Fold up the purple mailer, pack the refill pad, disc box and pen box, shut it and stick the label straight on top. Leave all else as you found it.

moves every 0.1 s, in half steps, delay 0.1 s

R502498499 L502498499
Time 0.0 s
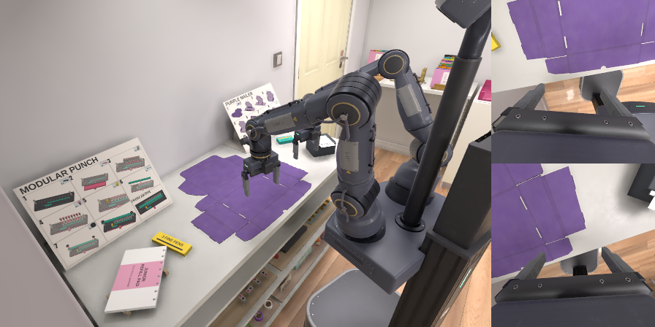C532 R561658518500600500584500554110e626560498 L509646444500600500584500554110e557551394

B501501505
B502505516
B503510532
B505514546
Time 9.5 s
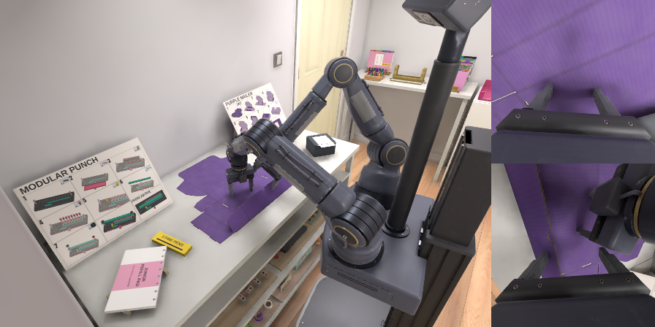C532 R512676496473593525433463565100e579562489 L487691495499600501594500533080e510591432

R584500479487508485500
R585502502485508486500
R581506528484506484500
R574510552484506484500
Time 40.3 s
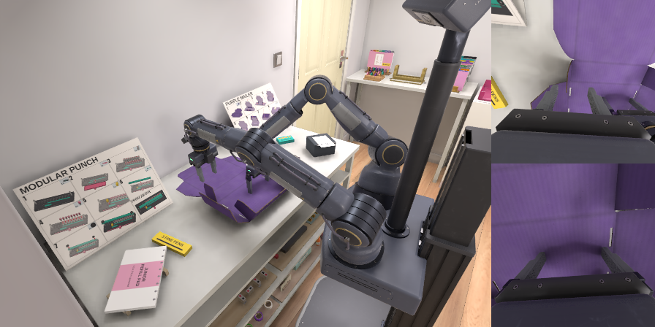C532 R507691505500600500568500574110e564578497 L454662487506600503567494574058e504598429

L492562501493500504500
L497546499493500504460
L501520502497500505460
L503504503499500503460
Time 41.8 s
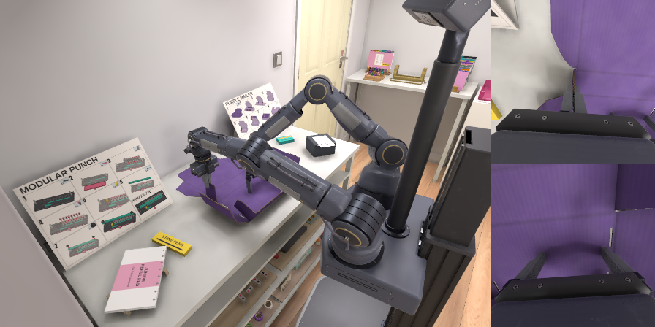C532 R507691505500600500568500574110e564578497 L453675489502600497567500574001e504606434

hold
hold
hold
hold
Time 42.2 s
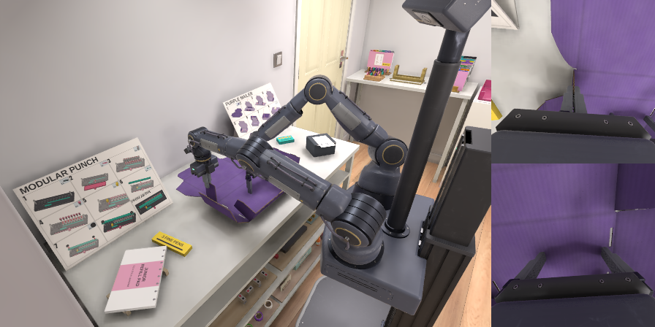C532 R507691505500600500568500574110e564578497 L453675489502600498567500574002e504605434

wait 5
L501494497
hold
hold
L504490494507500508500
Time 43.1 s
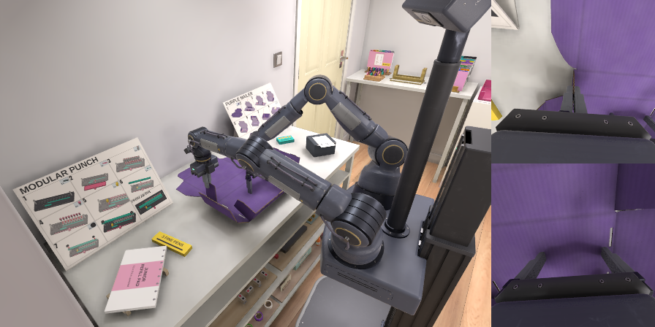C532 R507691505500600500568500574110e564578497 L453675489502600498567500574002e504605433

R506528500 L510484491516500518500
L514482485521500525500
L518484484521500525500
L519484481523500526500
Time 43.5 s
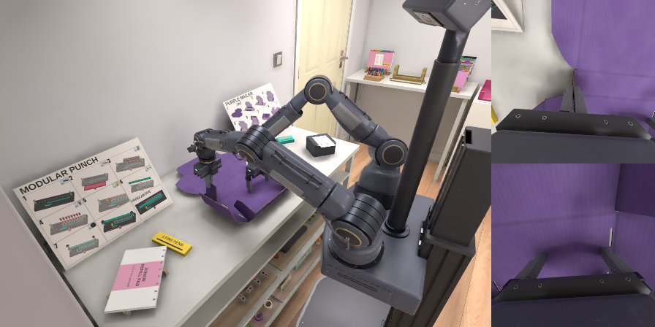C532 R507691505500600500568500574110e564578497 L454673488490599509567500574002e506590424

L521478481523500526500
L520480483522500522500
L519482487519502521500
L517486488517502520500
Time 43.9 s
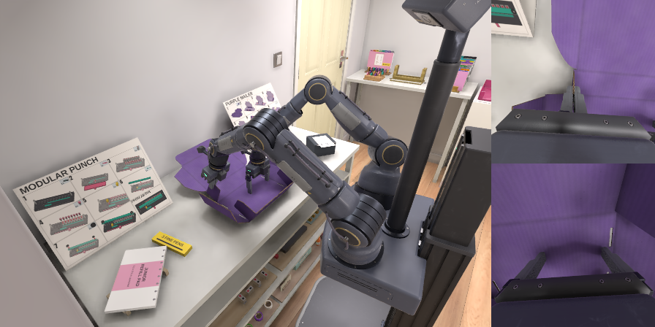C532 R507690505500600500567500574110e564578497 L458671484471592526566500575002e512575414

L518488490517502520500
L518488490517502520500
L520488489516502518500
L526492483513502515500
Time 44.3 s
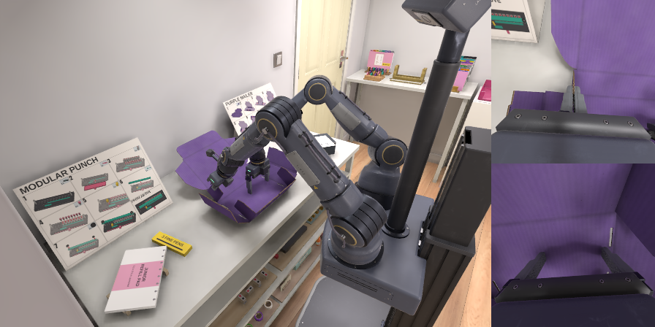C532 R507691505500600500567500575110e564578497 L461671481458583537566500575002e521568415

L538498475507502508500
R508530506 L546510468497502499500
R505530509505508496460 L552522466487502485500
R501518508504504499460 L554538466477504476500
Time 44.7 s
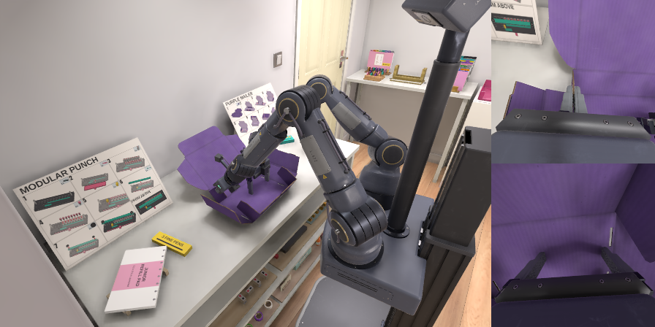C532 R507690504500600500563500578110e564578498 L466671476450575543565500576003e534564425

R502502506504488499460 L554556466471508469507
R500480500504474499500 L549578469465508463500e394538427
R501456497502466499460 L536594474459506459500
R501442496501464502460 L517590482467504464507
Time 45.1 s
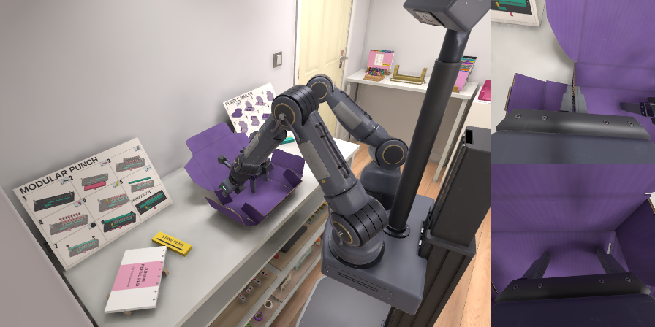C532 R508689505500600501555499584085e565577498 L473673471460585535566500575003e527563413

R497508503500504500460 L499496503500500500500
R497532503499520498467 L495486504
hold
L501502497500500500507
